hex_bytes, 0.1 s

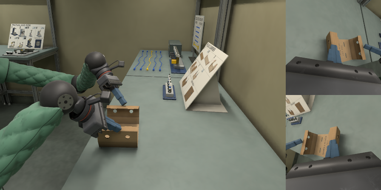R -76 339 561, 60 66 45, 30 34 -89, 0. L -73 338 758, 59 66 -47, -32 -34 -88, 0. Base. Camera 430, 1 38 93, 100 -2 0

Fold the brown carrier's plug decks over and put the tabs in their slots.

7EE7968517E87D57D9FF47F486A84C83F7EC82EFFF800800800
